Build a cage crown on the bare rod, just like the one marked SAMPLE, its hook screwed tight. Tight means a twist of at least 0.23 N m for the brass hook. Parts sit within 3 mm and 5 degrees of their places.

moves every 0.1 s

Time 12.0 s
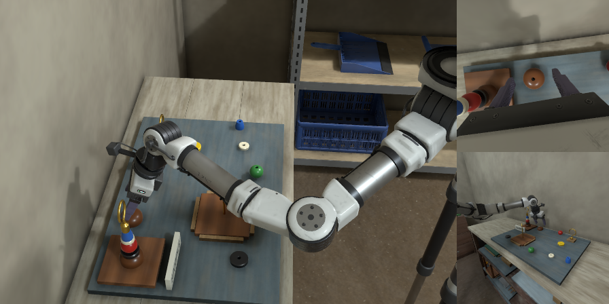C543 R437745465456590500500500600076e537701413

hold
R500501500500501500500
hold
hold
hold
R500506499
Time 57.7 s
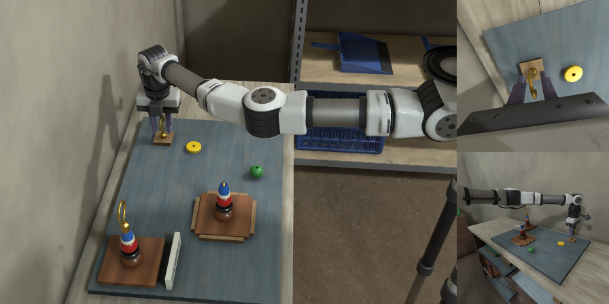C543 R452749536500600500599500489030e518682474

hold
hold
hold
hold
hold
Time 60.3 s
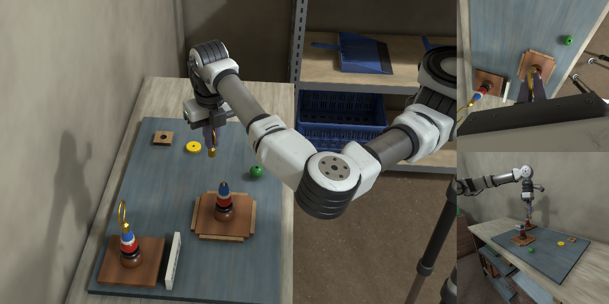C543 R490709476500600500589500546005e538664403

R520492459500490500500e531498469
R513499471500493500500
R507503484
R503504494500499499500
R501503497
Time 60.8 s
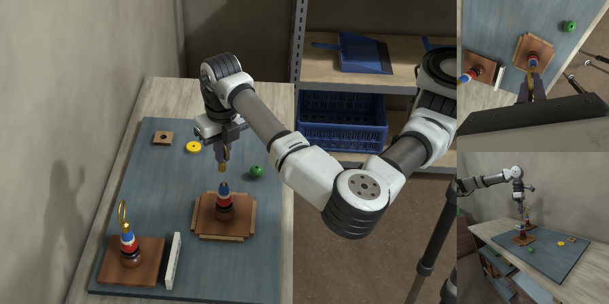C543 R495709465500600500585500553005e548664393

R501502498
hold
hold
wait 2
R500507500
R500513500
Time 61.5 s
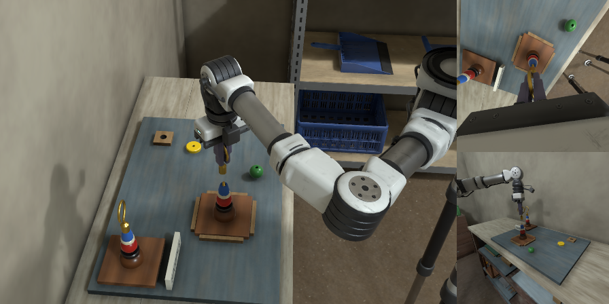C543 R495710465500600500585500553005e549665393

R500517501
R500516501
R500513500
R500510500
R500508500
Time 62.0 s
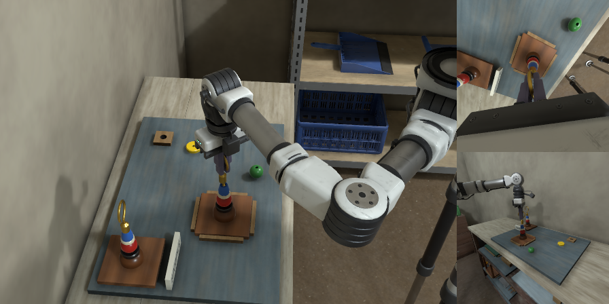C543 R495718465500600500585500553005e549669393

R500507500
R500508500
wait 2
R500504500
R500499500
R501496499
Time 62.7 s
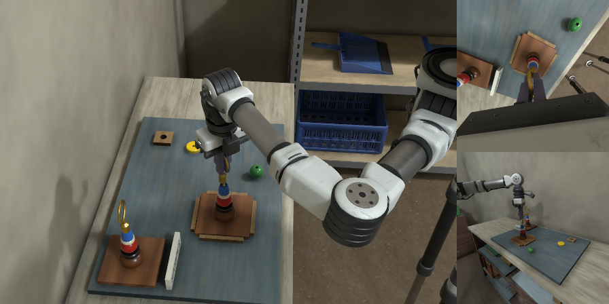C543 R495718465500600500585500553005e549668392

R501495498
R502497498
R501502498
R500505499
R500506499
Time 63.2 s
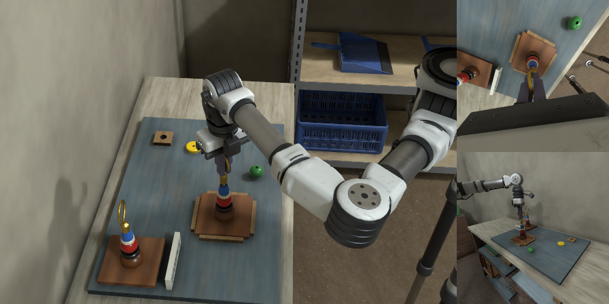C543 R496718464500600500585500553005e550668392

R500506500
R500506500
R500504500
hold
hold
R500502500500522500500
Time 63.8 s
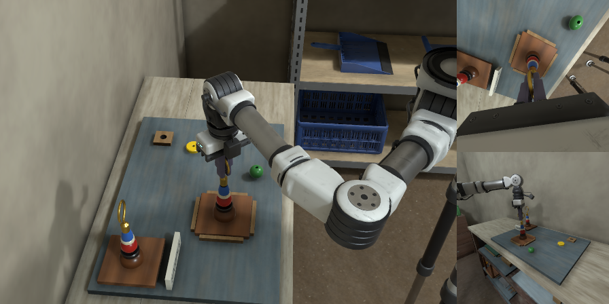C543 R496719464500600500585500553005e550669392

R499502500500545500500
R499502500500558500500
R500502500500559501500
R500502500500559501500
R500502500500559501500
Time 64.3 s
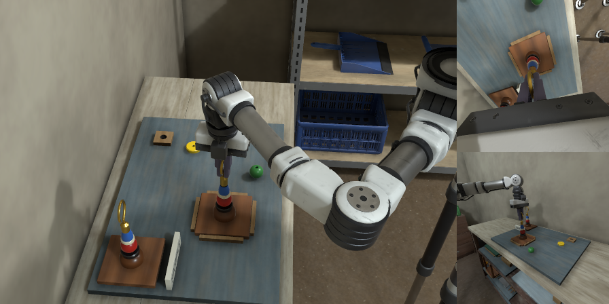C543 R495719464500600500594500466005e550670392

R499503500500559501500e499506500
R499503500500559501500
R500503500500559501500
R500503500500559501500
R500503500500559501500
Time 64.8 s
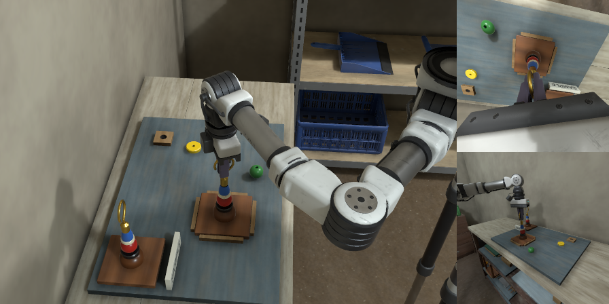C543 R495719464501600500529500404005e549671392

R500503500500559501500
R500503500500559501500
R500503500500555501540
R500503500501536501540
R501503500501515501540
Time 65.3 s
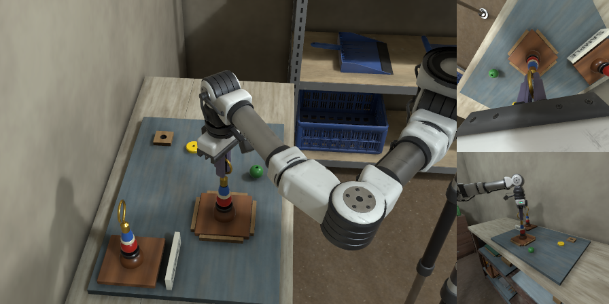C543 R495719464501600499434500425005e548671393

R501503499501503501540
R500501500500500501540
R499500500500500501529
Re501504499
R500500500
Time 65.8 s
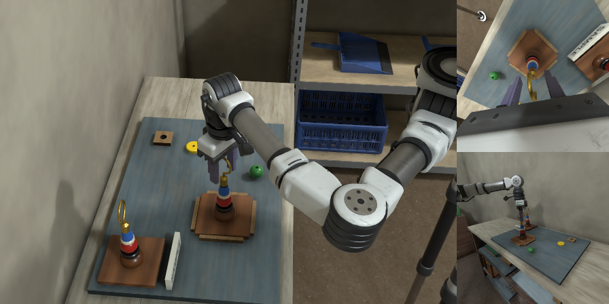C543 R495720464500600500432500426053e549672392

hold
hold
hold
hold
R500500500500478499500
R500500500500456499500
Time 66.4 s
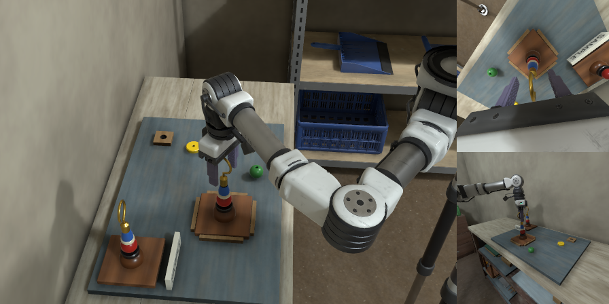C543 R495720464500600500448500415060e549673392

R500500500500445500500
R500500500500445500500
R500500500501445500500e501501499
R500500500501445500500
R500500500501445499500
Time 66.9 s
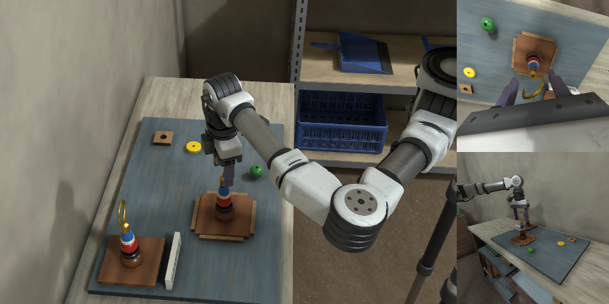C543 R495720464500600500541500409060e549672392

R500499499500444499500
R500500500500444499500e499500500
R500501500500445500500
R500501500501445500500
R500500500500444500500
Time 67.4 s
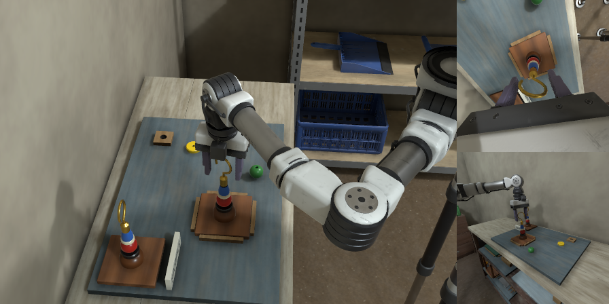C543 R495720464500600500599500484060e549671392

R501500500500444499500
R500500500500445499500e499501500
R500500499501445500500
R500500500501445500500
R501500500500444500500
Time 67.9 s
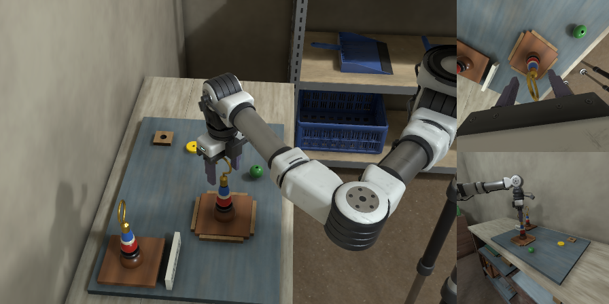C543 R495720464500600500568500573060e550670392

R500500500500444499500
R500500500500445499500
R500500500500445500500
R500500500500444500500
R500500500500444500500e501500499
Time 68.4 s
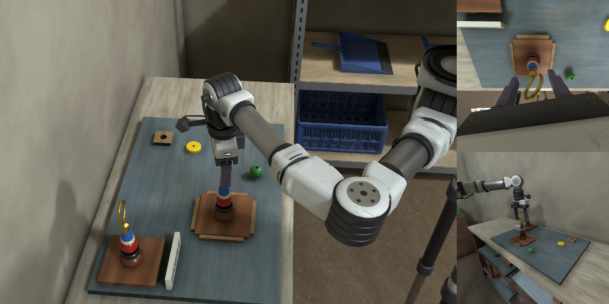C543 R496720464500600500477500597060e550667392

R500500500500445499500
R500500500500445499500
R500499500500444500500
R500500500500444500500
R500500500501445500500e501497500
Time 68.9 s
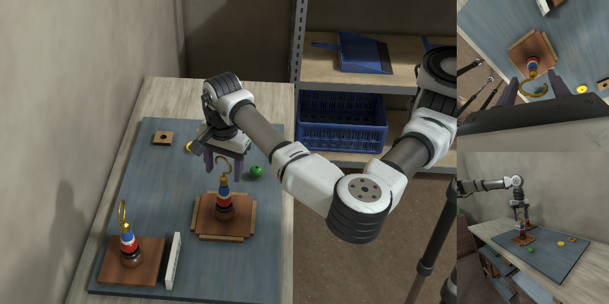C543 R496720464500600500410500544060e550666392

R500500500501448500500
R500500500500466500500
hold
hold
R500500499500500500460
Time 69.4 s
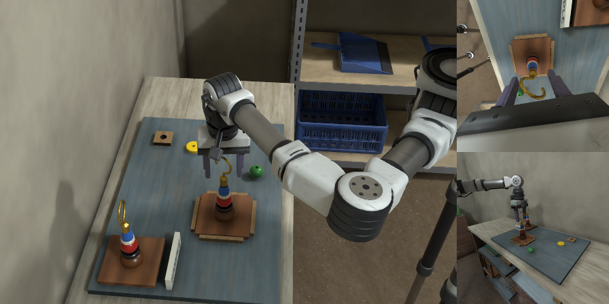C543 R495720464500600500400500496060e550665392

R500500499500500500460
R500500500500500500460
hold
R500500500500500500460
R500500500500500500460
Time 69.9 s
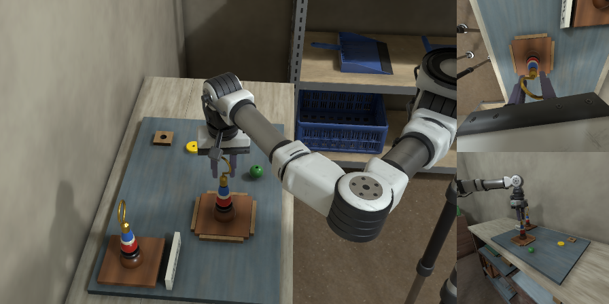C543 R495720464500600500400500496021e550665392

hold
hold
hold
hold
hold
hold
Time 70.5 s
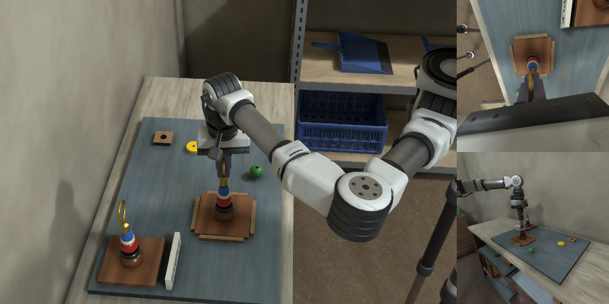C543 R495720464500600500400500496005e550665392

R500500500500522500500
R500500500500544500500
R500500500500555501500
R501500500500555501500e501508498
R500500500500555501500
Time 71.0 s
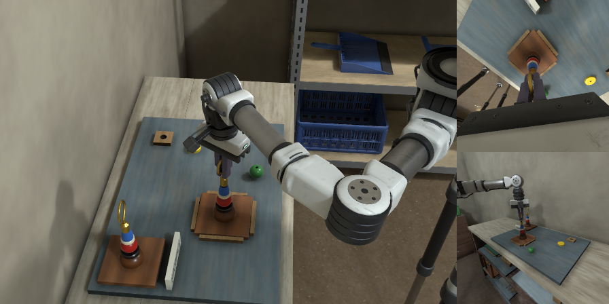C543 R496720464500600500426500567005e550666392

R500500500500556501500
R500501500500556500500
R500500500500556501500
R500500500500555501500
R500500500501555501500
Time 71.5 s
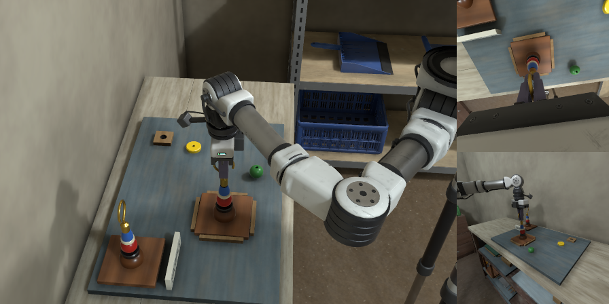C543 R496720464500600499514500599005e549668392

R500501500501556501500e502507498
R500501500500556501500
R500501500500556501500
R500501500501555500500
R500501500501555500500
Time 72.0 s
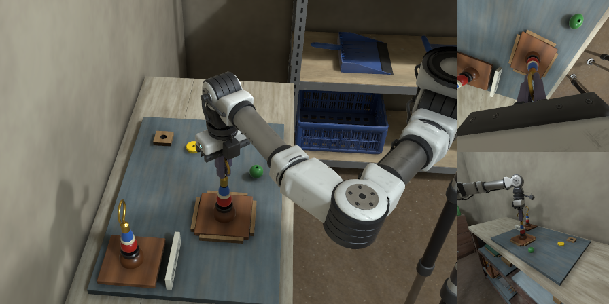C543 R496720464500600499586500551005e549669392

R500501500501556501500
R500501500501556501500e501507499
R500501500501556501500
R500501500500556500500
R500501500500556500500
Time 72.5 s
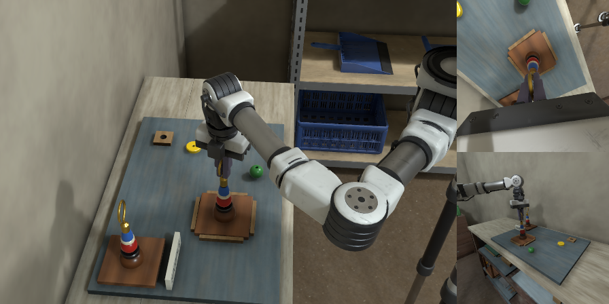C543 R496720464500600499585499448005e549671392

R500501500500555500500
R500500500501555500500
R500500500501555500500
R500500500500556500500
R500501500500556500500e500505500
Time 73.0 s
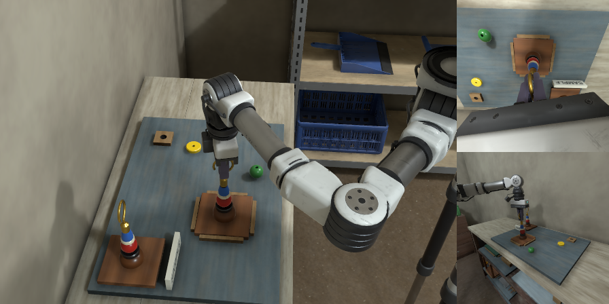C543 R496720464500600500515500401005e549671392

R500500500500556500500
R500500500500555500500
R500500500500552500540
R500500500500534500540
R500500500500514500540
